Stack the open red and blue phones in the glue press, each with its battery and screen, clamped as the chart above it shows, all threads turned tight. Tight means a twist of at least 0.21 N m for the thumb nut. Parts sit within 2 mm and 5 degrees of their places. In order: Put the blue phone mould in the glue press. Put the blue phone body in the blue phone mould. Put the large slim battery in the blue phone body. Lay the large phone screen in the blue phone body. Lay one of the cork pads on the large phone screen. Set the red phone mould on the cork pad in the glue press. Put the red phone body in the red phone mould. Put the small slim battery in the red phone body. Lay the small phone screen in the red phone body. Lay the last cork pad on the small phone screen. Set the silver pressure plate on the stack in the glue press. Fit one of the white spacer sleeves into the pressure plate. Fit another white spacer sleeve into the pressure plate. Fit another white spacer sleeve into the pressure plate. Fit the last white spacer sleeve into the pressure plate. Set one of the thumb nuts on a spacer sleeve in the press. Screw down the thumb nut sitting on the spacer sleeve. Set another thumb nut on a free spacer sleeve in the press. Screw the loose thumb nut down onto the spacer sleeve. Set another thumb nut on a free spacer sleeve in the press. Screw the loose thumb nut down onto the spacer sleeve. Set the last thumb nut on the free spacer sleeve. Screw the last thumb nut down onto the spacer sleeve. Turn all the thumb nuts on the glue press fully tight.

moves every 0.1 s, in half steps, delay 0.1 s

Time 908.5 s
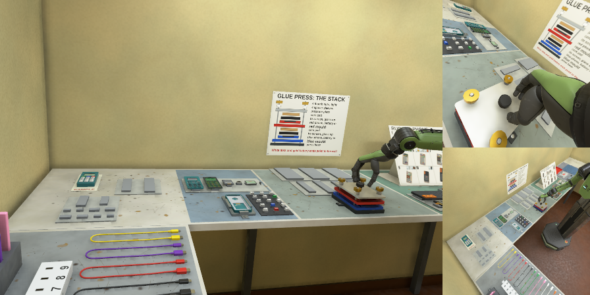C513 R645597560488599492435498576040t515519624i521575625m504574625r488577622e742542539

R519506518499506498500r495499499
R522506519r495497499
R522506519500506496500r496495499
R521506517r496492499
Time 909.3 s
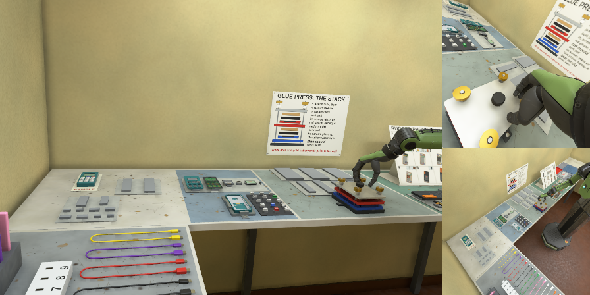C513 R648598563488599493437498577041t515519624i521575625m504576626r482582622e743540542

Rm499497500r504483498
Rm499497499r504482497
Rr504481497
Rr503480496
Rm499497499r503479496
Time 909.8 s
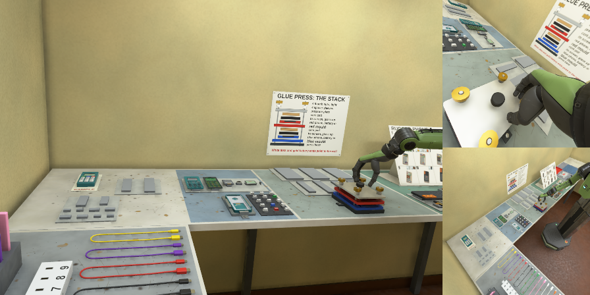C513 R648598564488599493437498578041t515519624i521575625m504575625r485581622e743540542

Rr503479496
R506498499r503478495
R501498502499506498500r503477495
R498498505r503477494
R494498507500508500500m500498500r503478494
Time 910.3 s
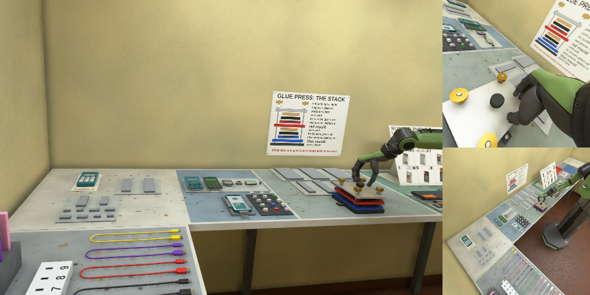C513 R647598565489599493438498579040t515519624i521575625m503573625r486576622e742541542

R493496510500508500500r503479494
R492496508500508500500m501501501
R494494507500508500500r502485495
R496492506500508500500m500502500r501488496
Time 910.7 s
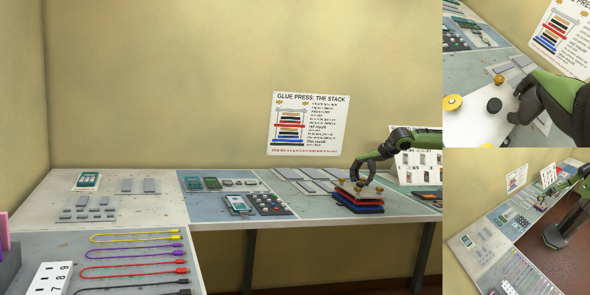C513 R646598567488599493442499581040t515519624i521575625m504573625r488567620e740542542

R501492508500506500500r501491497
R510492513500506500500r500494497
R517494514500506500500r500495498
R522498514500506500500r500498499
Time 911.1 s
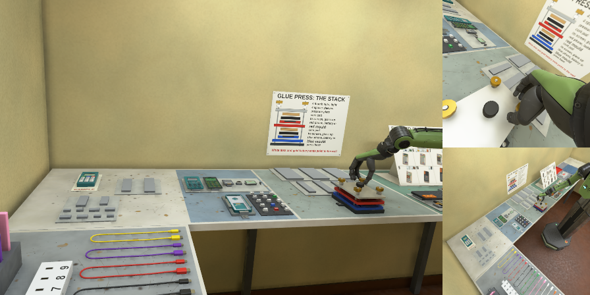C513 R647598569488599494445499584040t515519624i521575625m504574625r489561618e741540545

R516500511r500506502
R507500506r499512503
Rr499512503
Rr499508502
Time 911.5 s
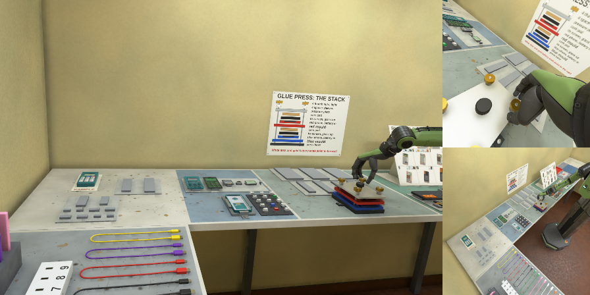C513 R649598571488599494446499584040t515519624i521575625m504574625r488571621e742538547

hold
hold
hold
hold
R490500493500498500500
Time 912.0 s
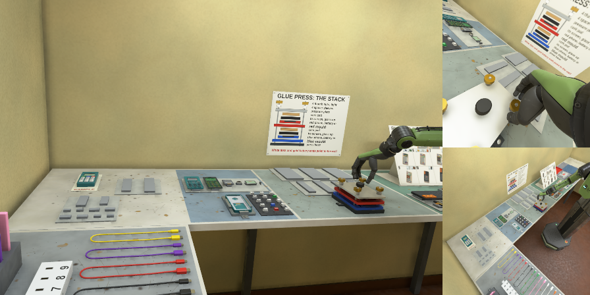C513 R649597571488599494446499584040t515520624i521575625m504574625r488575622e742538547

R480498485500494500500
R478498479500492500500
R478500475500492500500
R481500473500490500500
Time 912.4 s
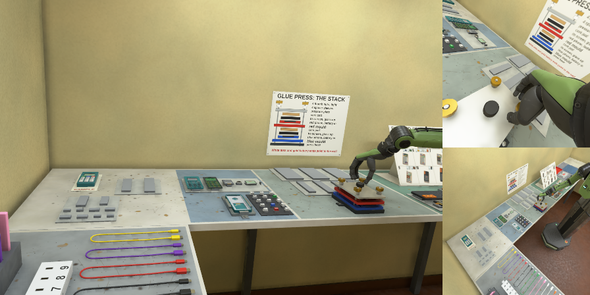C513 R645597567488599493442499582040t515520624i521575625m504574625r488575622e739542543

R487500471500488500500
R495500469500488500500
R503500468500490500500
R510500474500490500500
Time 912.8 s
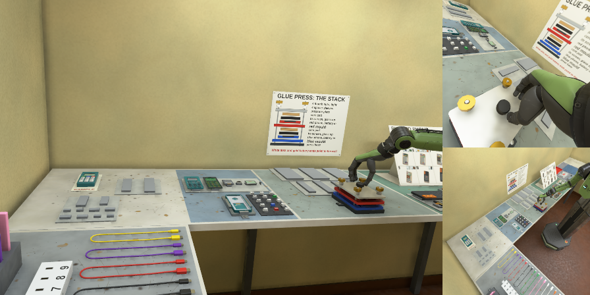C513 R643597561489599493436499577040t515520624i521575625m504574625r488575622e739545538

R513502481
R514502487498496501500
R513500490498496501500
R508500494
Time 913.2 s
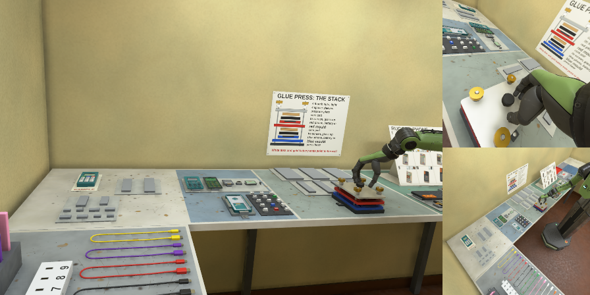C513 R646597557489599492433498574040t515520624i521575625m504574625r488575622e743543537

R506500499500500500500
R505500502
R504500505
R505500506500502500500
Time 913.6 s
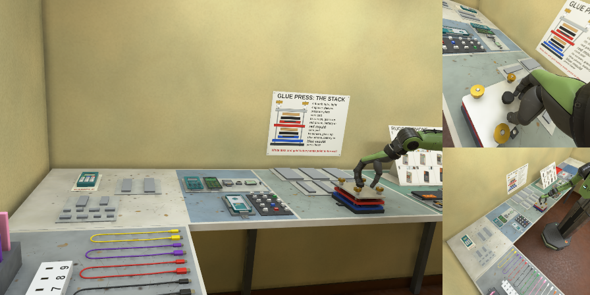C513 R647597557488599492433498574040t515520624i521575625m504574625r488575622e743542537

R505502511500504500500r499500500
R507502515
R509502516499506498500
R510502517
